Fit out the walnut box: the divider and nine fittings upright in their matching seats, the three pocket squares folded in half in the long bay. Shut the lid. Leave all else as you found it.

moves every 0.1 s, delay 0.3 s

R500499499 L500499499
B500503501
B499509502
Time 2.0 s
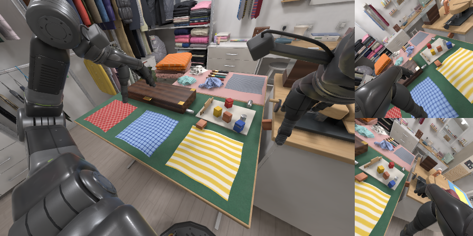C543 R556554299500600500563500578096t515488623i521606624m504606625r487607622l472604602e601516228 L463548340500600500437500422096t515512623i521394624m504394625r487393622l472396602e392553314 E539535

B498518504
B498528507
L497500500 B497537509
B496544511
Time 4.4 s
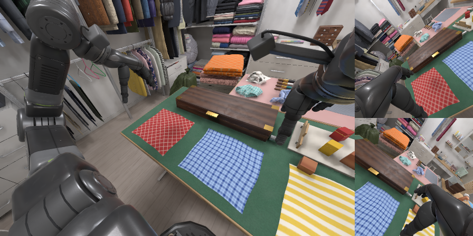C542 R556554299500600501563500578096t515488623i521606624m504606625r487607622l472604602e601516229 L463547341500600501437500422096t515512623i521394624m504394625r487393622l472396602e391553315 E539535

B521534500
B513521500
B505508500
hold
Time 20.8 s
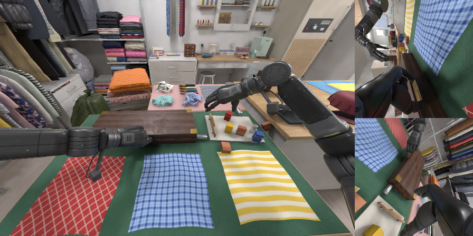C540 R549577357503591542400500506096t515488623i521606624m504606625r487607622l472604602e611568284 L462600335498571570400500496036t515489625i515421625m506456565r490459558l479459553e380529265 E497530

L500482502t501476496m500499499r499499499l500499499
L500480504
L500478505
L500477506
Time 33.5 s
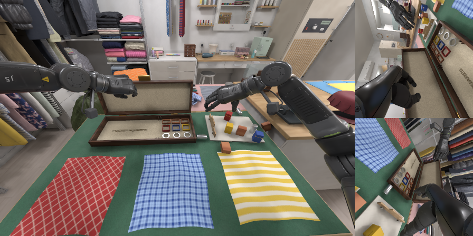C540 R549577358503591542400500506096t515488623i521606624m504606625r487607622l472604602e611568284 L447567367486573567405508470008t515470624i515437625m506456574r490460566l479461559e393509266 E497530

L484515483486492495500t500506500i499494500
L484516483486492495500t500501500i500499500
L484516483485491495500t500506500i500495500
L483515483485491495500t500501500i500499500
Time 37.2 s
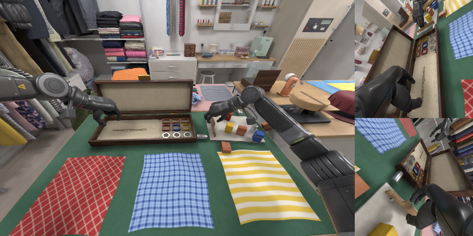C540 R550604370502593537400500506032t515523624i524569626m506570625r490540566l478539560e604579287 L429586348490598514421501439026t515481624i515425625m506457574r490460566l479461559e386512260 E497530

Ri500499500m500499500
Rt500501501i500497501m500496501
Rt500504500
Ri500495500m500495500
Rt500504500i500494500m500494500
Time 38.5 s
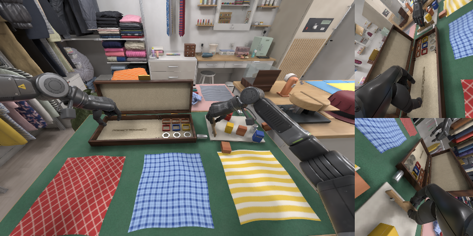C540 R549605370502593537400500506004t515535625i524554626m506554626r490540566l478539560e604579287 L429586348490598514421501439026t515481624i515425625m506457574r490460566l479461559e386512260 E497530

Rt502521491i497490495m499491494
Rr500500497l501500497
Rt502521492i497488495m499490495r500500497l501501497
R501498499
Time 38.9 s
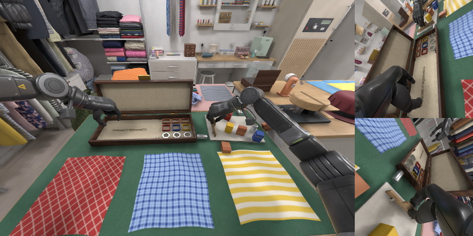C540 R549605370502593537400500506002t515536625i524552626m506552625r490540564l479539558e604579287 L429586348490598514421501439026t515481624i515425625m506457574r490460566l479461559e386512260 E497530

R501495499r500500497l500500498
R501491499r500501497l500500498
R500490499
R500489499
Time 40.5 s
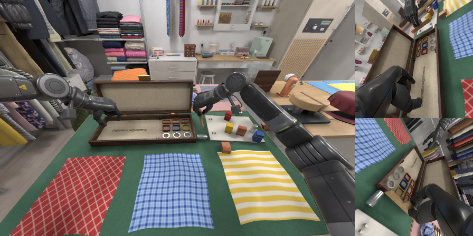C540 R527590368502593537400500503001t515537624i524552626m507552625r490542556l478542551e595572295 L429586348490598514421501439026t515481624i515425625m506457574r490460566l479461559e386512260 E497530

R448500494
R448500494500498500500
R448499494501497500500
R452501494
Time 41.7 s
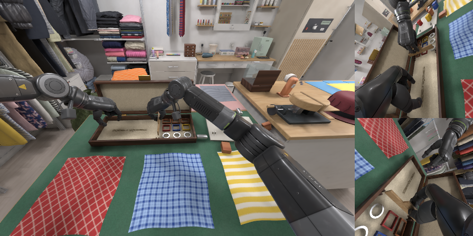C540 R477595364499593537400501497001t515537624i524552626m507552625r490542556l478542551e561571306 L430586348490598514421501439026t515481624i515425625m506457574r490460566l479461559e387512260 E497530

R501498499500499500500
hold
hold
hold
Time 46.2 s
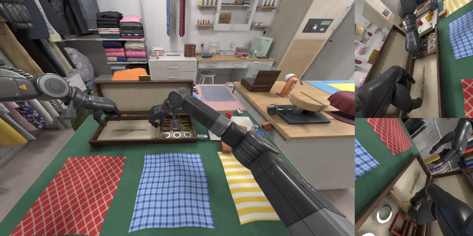C540 R476606364498594534400500496004t515535625i524553626m507553626r490543556l478542551e560578304 L430586348490598514421501439026t515481624i515425625m506457574r490460566l479461559e387512260 E497530

Rt500492499i500514500m500511499r500499502
Rt500495500i500510500m500509500r500498506l500499504
Rt500498500i500505500r500499505
Rl501499506
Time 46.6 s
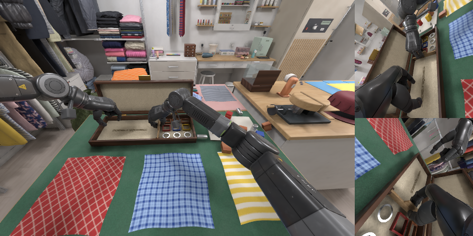C540 R476606364498594534400500496012t515531624i524558625m507558625r490542556l478541551e560578304 L430586348490598514421501439026t515481624i515425625m506457574r490460566l479461559e387512260 E497530

Rr500500502
Rr500500502l501499504
Rr500500502
Rr500500502
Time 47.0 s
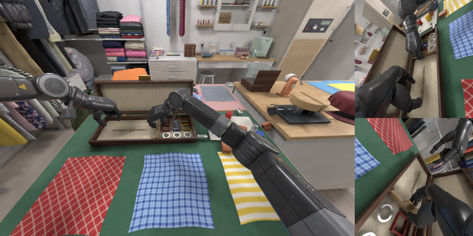C540 R476606364498594534400500496023t515528624i524566626m507565625r490541562l478540556e560578304 L430586348490598514421501439026t515481624i515425625m506457574r490460566l479461559e387512260 E497530

Rr500500502
R501496498r500500502
R501490498
R501482497m499501500
R501474495
R505470495500502500500t500499500i500501500m500501500
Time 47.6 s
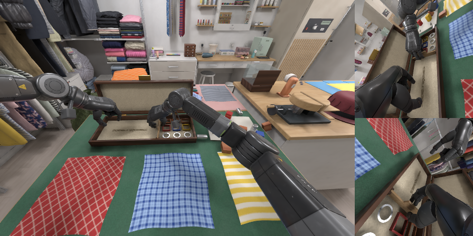C540 R476606364498594534400500496023t515528624i524566625m507565625r490541565l479539559e560578304 L430586348490598514421501439026t515481624i515425625m506457574r490460566l479461559e387512260 E497530

R513472495499506501500
R521481496498511502500m500501500
R529490497498515503500
R533496498498518503500t500499500i500501500m500501500
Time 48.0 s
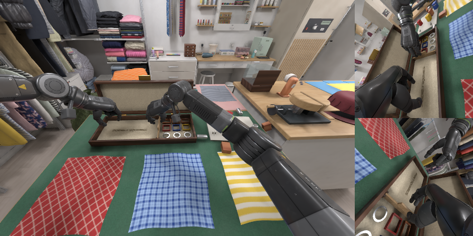C540 R477597362499594534400500497023t515528624i524566625m506566625r490541566l479539559e561573305 L430586348490598514421501439026t515481624i515425625m506457574r490460566l479461559e387512260 E497530

R535498498498519503500e531504493
R534498498498518503500i500501500m500501500e530502492
R534499498498518503500
R534498498498518503500t500499500i500501500m500501500
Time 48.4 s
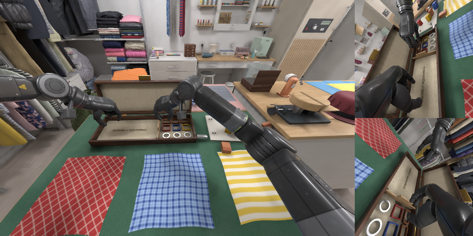C540 R488592361502595532402496517025t515527624i524567625m506567625r490541566l479539559e571574304 L430586348490598514421501439026t515481624i515425625m506457574r490460566l479461559e387512260 E497530

R535498498497519503500
R535498498497519503500i500501500m500501500
R535498498498518503500
R535498498498518503500t500499501i500501500m500501500
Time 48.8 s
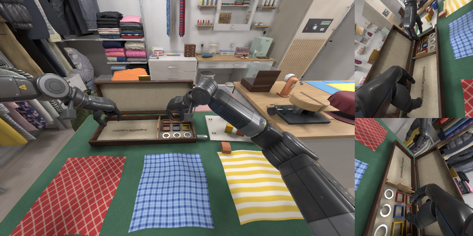C540 R502591361505596528410492542027t515526624i524568626m506568625r490541566l479539559e583575300 L429586348490598514421501439026t515481624i515425625m506457574r490460566l479461559e387513260 E497530

R534499498498518503500
R534498498498518503500t500499500m500501500
R534498498497518503500t500499500
R535498498497519503500i500501500m500501500
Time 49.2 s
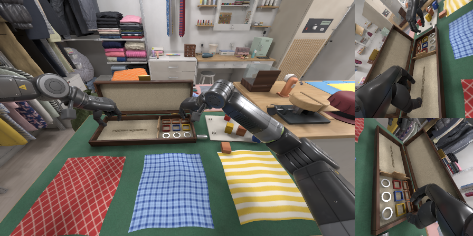C540 R516591360508597523425490565029t515525624i524569626m506569625r490541566l479539559e592577295 L429586348490598514421501439026t515481624i515425625m506457574r490460566l479461559e386513260 E497530

R534498498498518503500t500499500
R534498498498518503500t500499500i500501500m500501500
R534498498497518503500
R534498498498519502500t500499500i500501500m500501500e515495490
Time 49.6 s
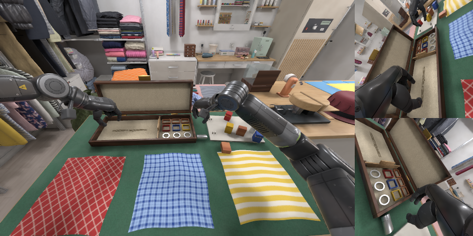C540 R531591359508598517446490583031t515524625i524569626m506570625r490541566l479539559e600577291 L429586348490598514421501439026t515481624i515425625m506457574r490460566l479461559e386513260 E497530

R534498498498518502500
R534498498498518503500t500499500i500501500
R534498498497518503500
R535498498497519503500t500499500i500501500m500501500
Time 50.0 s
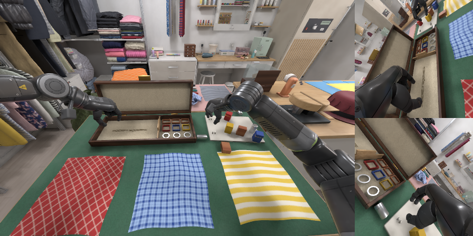C540 R545591358508599512470491595033t515523625i524570626m506571626r490541566l479539559e606577286 L429586348490598514421501439026t515481624i515425625m506457574r490460566l479461559e386513260 E497530

R534498498498519503500
R534498498498518503500t500499500
R534498498498518503500
R534498498498518502500t500498500i499501500m500501500
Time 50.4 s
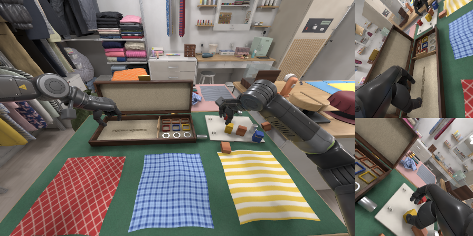C540 R559590357506600507497493600034t515522625i524571626m506572626r490541566l479539559e611575282 L429586348490598514421501439026t515481624i515425625m506457574r490460566l479461559e386513260 E497530

R535499498498518502500
R529505498498515502500i500501500
R521516498498511502500
R512525498499507501500
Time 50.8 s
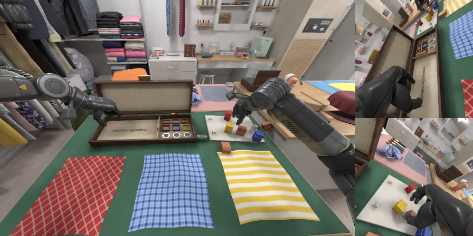C540 R573590357502600503524497597036t515521625i524572626m506572626r490541566l479539559e615575278 L429586348490598514421501439026t515481624i515425625m506457574r490460566l479461559e386513261 E497530

R505529499e504507492
R501525499
R500517499
R499509499
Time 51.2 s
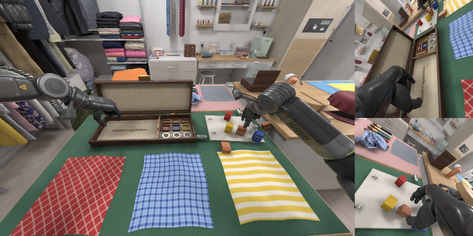C540 R583596356500600500540500592038t515520625i524573626m506573626r490541566l479539559e618576274 L429586348490598514421501439026t515481624i515425625m506457574r490460566l479461559e386513261 E497530

R499503499
hold
hold
hold
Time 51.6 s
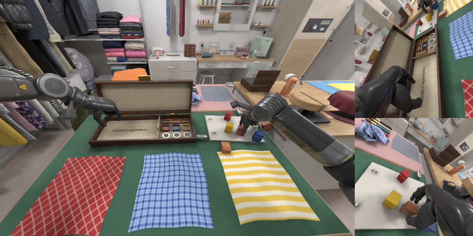C540 R583604356500600500541500591038t515520625i524573626m506573626r490541566l479539559e619578272 L429586348490598514421501439026t515481624i515425625m506457574r490460566l479461559e386513261 E497530

hold
hold
R499499499
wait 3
Rt500506500i500494500m500494500
hold
Rt500506500i500494500m500494500
Rt500505500i500494500m500494500
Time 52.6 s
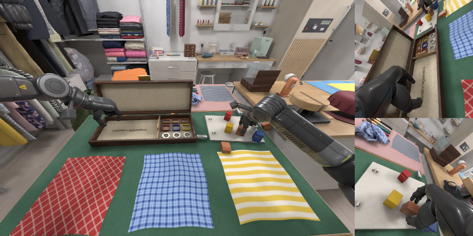C540 R583605356500600500540500591038t515520625i524573626m506573626r490541566l479539559e619579272 L429586348490598514421501439026t515481624i515425625m506457574r490460566l479461559e386513261 E497530

Rt500505500i500494500m500494500
Rt500505500i500494500m500494500
Rt501503499i499498499m500498499
Rt501508498i499497499m500497498r500500499l500500499
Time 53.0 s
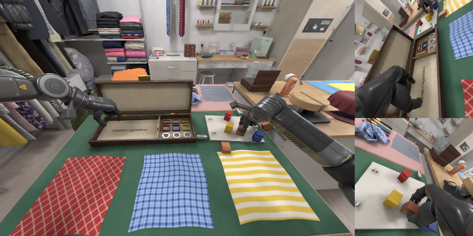C540 R583605356500600500540500591023t515527625i524565626m506565626r490541566l479539559e619579272 L429586348490598514421501439026t515481624i515425625m506457574r490460566l479461559e386513261 E497530

Rt501513496i499495498m500495497r500500497l501500497
Rt501514496i499494498
Rt501514496i499492498m499493498r500500497
Rr500500497l501500497
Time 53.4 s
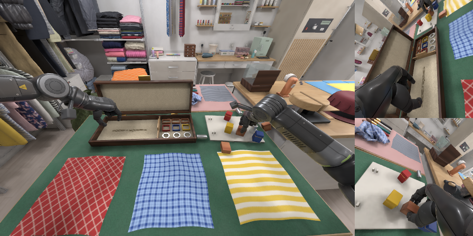C540 R583605356500600500540500591021t515528625i524563626m507563626r490541565l479539559e619579272 L429586348490598514421501439026t515481624i515425625m506457574r490460566l479461559e386513261 E497530

hold
Rm500493497r500500497
Rr500501497l500500498
R500497499
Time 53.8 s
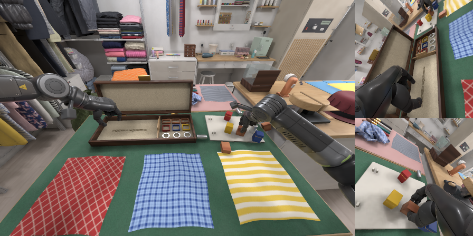C540 R583605356500600500540500591019t515529624i524563626m506563626r490540561l479539555e619579272 L429586348490598514421501439026t515481624i515425625m506457574r490460566l479461559e386513261 E497530

R500493499
R500486499r500501498l500501499
R499477499
R498469500
R493465501500499500500r499501499l500501499
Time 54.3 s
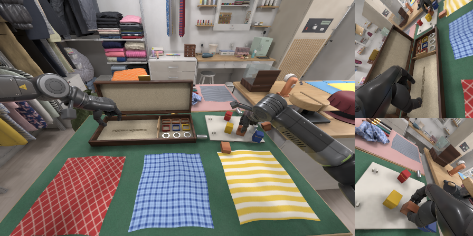C540 R583604356500600500540500591019t515529624i524563626m507563626r490541558l479539553e618578272 L429586348490598514421501439026t515481624i515425625m506457574r490460566l479461559e386513261 E497530

R485466503500498500500
R469478506500496500500
R455490509500494500500
R448498511500493500500e471499527
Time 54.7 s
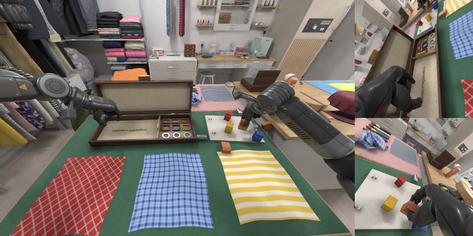C540 R582593356500600500540500592019t515529624i524563626m507563626r490542557l479540552e617575276 L429586348490598514421500439026t515481624i515425625m506457574r490460566l479461559e386513261 E497530

R447498512500493500500
R448498511501493500500
R448499511501493500500
R447499511500492500500
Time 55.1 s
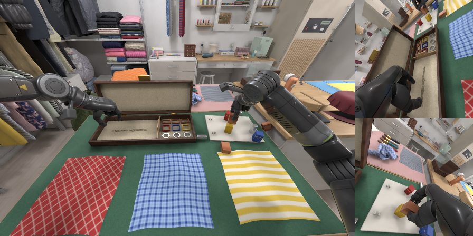C540 R565587360500600500533500594019t515529624i524563626m507563626r490543556l478541551e607573286 L429586348490598514421500439026t515481624i515425625m506457574r490460566l479461559e386513261 E497530

R447498512500492500500
R447499511501493500500
R448499511501493500500e462493516
R448498511501493501500e461491514
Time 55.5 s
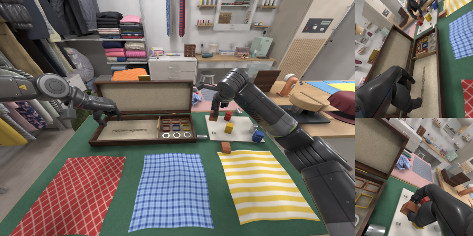C540 R543587366500600500523500597019t515529624i524563626m507563626r490543556l478541551e593573296 L429586348490598514421500439026t515481624i515425625m506457574r490460566l479461559e386512260 E497530

R449498511500493501500e460491512
R448499511500493500500
R448499511501493500500
R448498511501493501500
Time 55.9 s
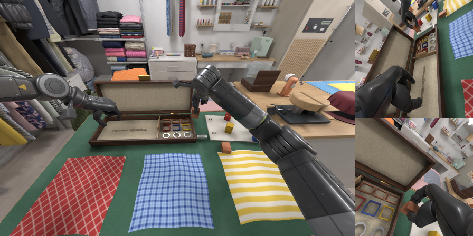C540 R521587371500600500512500599019t515529624i524563626m507563626r490543556l478541551e577570303 L429586348490598514421501439026t515481624i515425625m506457574r490460566l479461559e387512260 E497530

R450500511501493501500
R460508509501494500500
R473518506501496500500
R487525503501498501500
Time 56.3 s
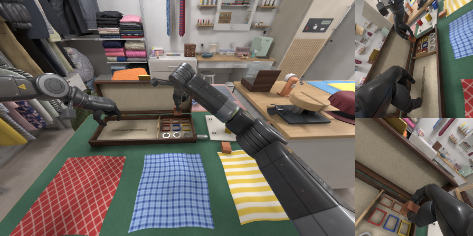C540 R499587376500600499502501600019t515529624i524563626m507563626r490543556l478541551e558566306 L430586348490598514421501439026t515481624i515425625m506457574r490460566l479461559e387512260 E497530

R497527500
R502522499
R502514499
R501506499
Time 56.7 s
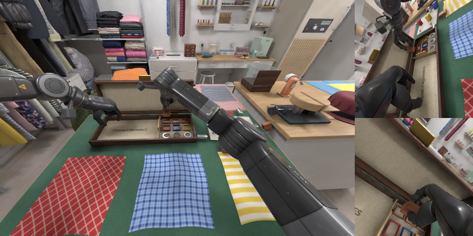C540 R486594379500600500496500600019t515529624i524563626m507563626r490543556l478541551e547567306 L430586348490598514421501439026t515481624i515425625m506457574r490460566l479461559e387512260 E497530

hold
hold
hold
hold
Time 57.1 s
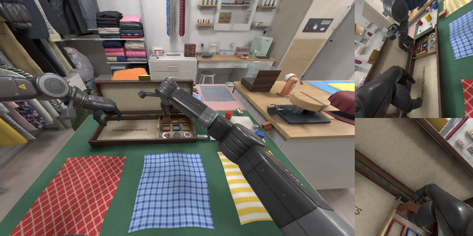C540 R486601379500600500496500600019t515529624i524563626m507563626r490543556l478541551e547571305 L430586348490598514421501439026t515481624i515425625m506457574r490460566l479461559e387512260 E497530

hold
R502498499
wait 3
R501499498
R501500498500501500500e500497500
R501501498
R501502499
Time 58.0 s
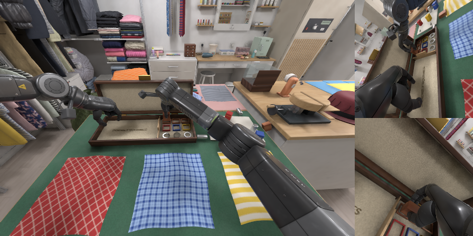C540 R486601379500600500496500600019t515529624i524563626m507563626r490543556l478541551e548571305 L430586348490598514421501439026t515481624i515425625m506457574r490460566l479461559e387512260 E497530

R501503499
R501503499
R501503499
R501503499
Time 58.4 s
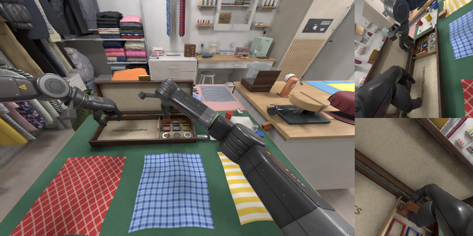C540 R486602379500600500496500600019t515529624i524563626m507563626r490543556l478541551e548571305 L430586348490598514421501439026t515481624i515425625m506457574r490460566l479461559e387512260 E497530

R501504498
R501504498
hold
R502501499
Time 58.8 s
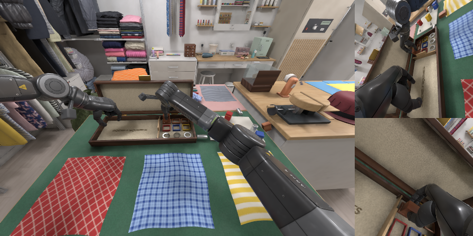C540 R486603379500600500496500600019t515529624i524563626m507563625r490543556l478541551e548572305 L430586348490598514421501439026t515481624i515425625m506457574r490460566l479461559e387512260 E497530

hold
R501499498
hold
Rt500510497i499494498m499495498l500501500
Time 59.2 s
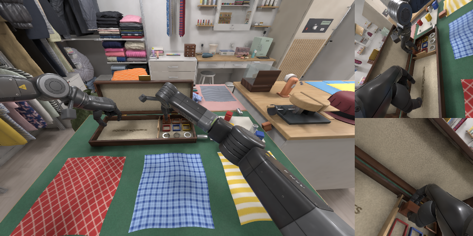C540 R486605379500600501496499600019t515529624i524563626m507563625r490543556l478541551e548573305 L430586348490598514421501439026t515481624i515425625m506457574r490460566l479461559e387512260 E497530

R501498499t500503499i500498499m500498499l500501500
Rt500499500i500501500m500501500l500499500
Rt500499500i500501500l500499500
Rt500499500i500502500m500502500
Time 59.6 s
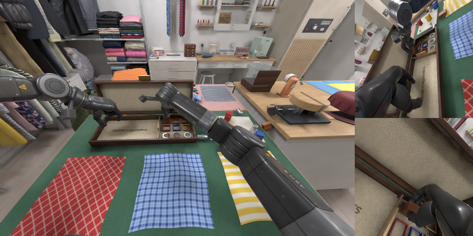C540 R486605379500600500497500600020t515529624i524563626m506563625r490543556l478541551e548573305 L430586348490598514421501439026t515481624i515425625m506457574r490460566l479461559e387512260 E497530

R501498499t500498500i500503500m500502500
Rt500496500i500506500m500505500r500499501l501500501
Rt501497500i500504500r500499504l501498503
Rt501499500l501499505
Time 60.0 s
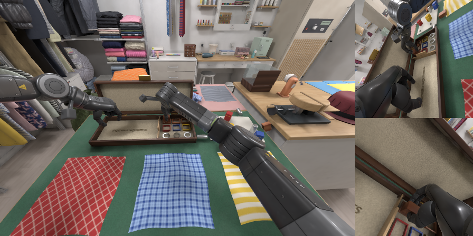C540 R486605379500600500496500600023t514527624i524565626m506565626r489543556l478541551e548573305 L430586348490598514421501439026t515481624i515425625m506457574r490460566l479461559e387512260 E497530

R501496499r500499507
R501491499l501500502
R501483498r500499505l500500502
R502476498r500500502
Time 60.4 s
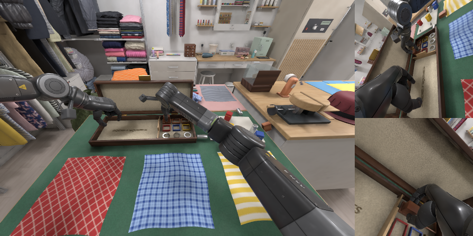C540 R486605379500600500496500600031t515524624i524570626m507570626r490541559l478539554e548573305 L430586348490598514421501439026t515481624i515425625m506457574r490460566l479461559e387512260 E497530

R507474495502498500500t500498500i500502500m500502500l500500502
R516479489504493499500
R526487484505489498500t500496500i500504500m500504500l501500502
R532492480506486498500
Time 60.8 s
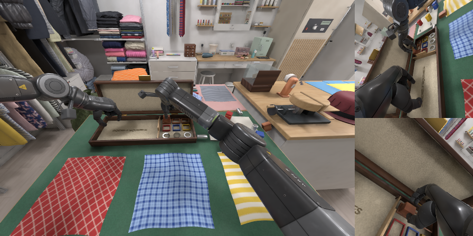C540 R486599379500600500496500600031t515524624i524570626m507570626r490540565l478539557e548570306 L430586348490598514421501439026t515481624i515425625m506457574r490460566l479461559e387512260 E497530

R535494478507485498500t500496500i500504500m500504500e552511493
R535496477507484498500t500496500e552509490
R535496476507484497500t500496500i500504500m500504500
R534496477507484497500t500496500
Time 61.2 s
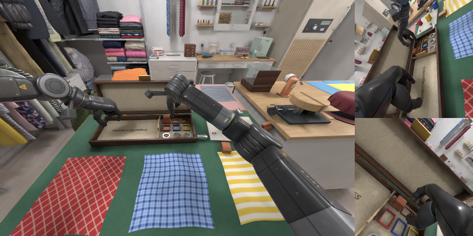C540 R495593374501600508483492598038t515521624i524573626m507574626r490541566l479539559e563573305 L430586348490598514421501439026t515481624i515425625m506457574r490460566l479461559e387512260 E497530

R534495478507485498500t500496500i500504500m500504500
R535496478507485498500t500496500i500504500
R535496478507485498500t500496500i500504500m500504500
R533496479506485498500t500497500i500503500
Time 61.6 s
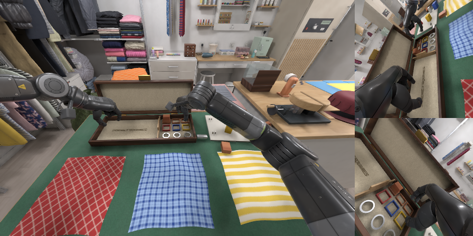C540 R509591364502598520461483590046t515516624i524577626m507578626r490541566l479539560e584576299 L430586348490598514421501439026t515481624i515425625m506457574r490460566l479461559e386512260 E497530

R528496482505487498500t500496500i500503500m500504500
R523497485504490498500
R516498489503493499500
hold
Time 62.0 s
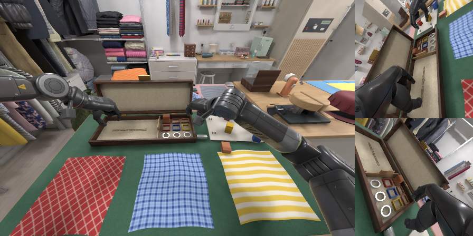C540 R523589356500595530442476577055t515512624i524582626m507582626r490541566l479539560e602578289 L429586348490598514421501439026t515481624i515425625m506457574r490460566l479461559e386512260 E497530

hold
hold
hold
hold
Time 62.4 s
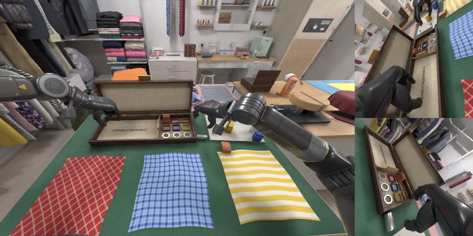C540 R530589352498594535433473569060t515509624i524584626m507584626r490541566l479539560e610577282 L429586348490598514421501439026t515481624i515425625m506457574r490460566l479461559e386513261 E497530

hold
Ri499502500m500499499
Rt500495501i497507501m499488496
Rt501487500i495514500m498470480
Rt500482499i494517498m499464462
Rt500484498i494513497m501474459
